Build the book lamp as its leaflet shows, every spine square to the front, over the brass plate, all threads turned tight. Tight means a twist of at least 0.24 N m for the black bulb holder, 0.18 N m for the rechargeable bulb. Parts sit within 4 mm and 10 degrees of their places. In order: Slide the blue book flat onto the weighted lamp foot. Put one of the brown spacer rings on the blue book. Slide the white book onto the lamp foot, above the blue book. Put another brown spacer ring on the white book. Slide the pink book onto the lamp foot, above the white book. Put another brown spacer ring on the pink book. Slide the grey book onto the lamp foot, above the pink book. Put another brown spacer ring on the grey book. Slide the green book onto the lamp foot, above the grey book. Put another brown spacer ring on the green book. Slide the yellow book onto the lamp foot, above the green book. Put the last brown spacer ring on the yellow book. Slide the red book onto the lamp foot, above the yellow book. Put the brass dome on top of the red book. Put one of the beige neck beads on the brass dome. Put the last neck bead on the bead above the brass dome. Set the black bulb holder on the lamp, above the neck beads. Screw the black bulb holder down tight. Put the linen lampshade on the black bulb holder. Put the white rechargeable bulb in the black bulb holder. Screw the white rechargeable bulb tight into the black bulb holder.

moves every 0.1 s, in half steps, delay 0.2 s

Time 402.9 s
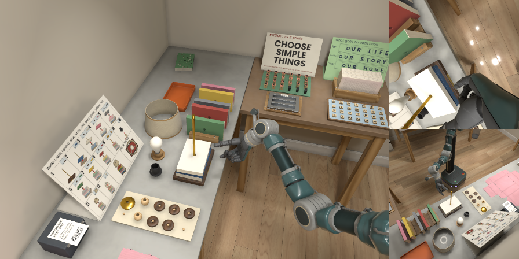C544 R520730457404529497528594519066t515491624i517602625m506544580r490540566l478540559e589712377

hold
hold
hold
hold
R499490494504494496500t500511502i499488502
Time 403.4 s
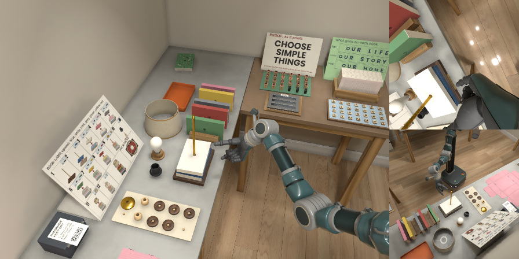C544 R520730457404529497528594519071t515488623i515606623m506543575r490540566l478540559e589712377

R496480488510486493500t500515501i499483499
R491470482515480490500t500515497i500484494
R487466475518474487500t500512491i501487487
R482462473521472485500t501512484i500495492
R478464471521470485500t500507489i500496493
R475468468521470485500t500504494i500498496
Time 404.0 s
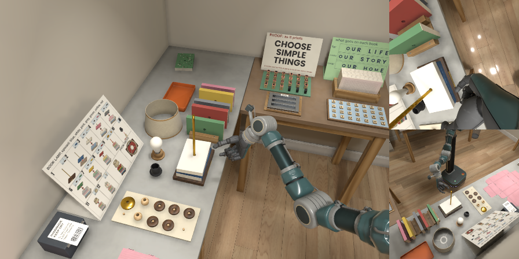C544 R518725453409539485532588534039t515509618i515582615m506543575r490540566l478540559e589710380

R473472464521470485500t500504501i501494498m500500499r500500499
R472476463522470486500t500501498i500499497m501500500r500500501
R469480462521470487500t500503500i501497500m500500499r500500499
R469486460521470487500t500508498i501493498m500500497r500500497l501500498
R469490460521470485500t500499499i500502499m500500501r500500501l501499500
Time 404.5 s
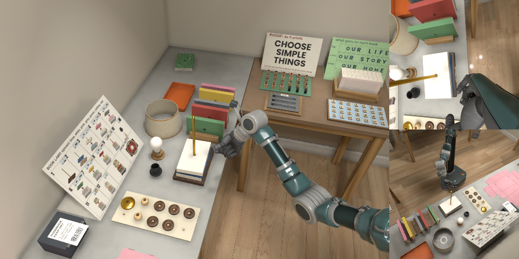C544 R511719444421555472530575559029t516516609i516577609m506543574r490540566l478540559e588708382

R469494457521470485500t500496499m500500501r500500502
R469498457521470487500m500500502r500500502
R469504455521470487500
R470508455522472486500
R473512455522472486500
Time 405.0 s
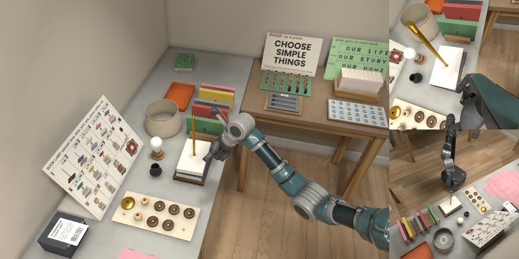C544 R504718435436568465521560577030t516516608i516579608m506543574r490540566l479539559e586706382

R473516455521470487500
R476520456520470486500
R476522456520470486500
R477526455521470487500
R478528457523470488500
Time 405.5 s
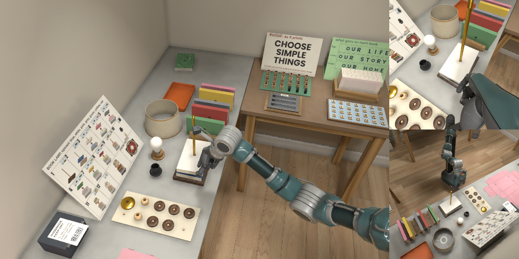C544 R497722424455582465505542591031t516515608i516579608m506543575r490540566l479539559e585707381

R482532460522470486500
R486532462521470487500
R487534466521470487500
R487536466522470486500
R489536470522472486500
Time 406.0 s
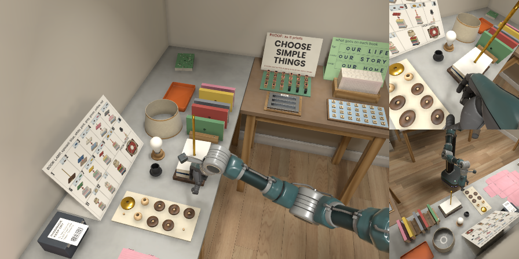C544 R492732413477594473481522596031t516515608i516579608m506543575r490540566l479539559e585708379

R493536472521472489500
R495534476521470489500
R496532479521470489500
R497526486520474490500
R499522489516480492500
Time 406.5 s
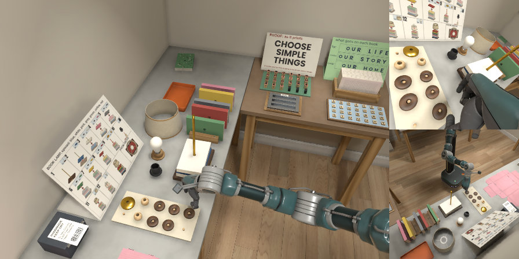C544 R489741407493599489457507590031t516515608i516579608m506543575r490540566l479539559e586710379

R501514493511486495500
R500508496507490496500
hold
hold
hold
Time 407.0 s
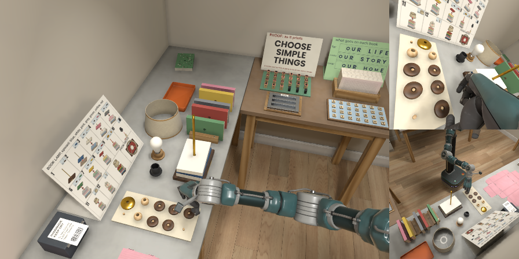C544 R489746406500600500444501583031t516515608i516579608m506543575r490540566l479539559e586710379

hold
R504518498e503500501
R505540497e505506497
R507548496
R504542496
R503536496
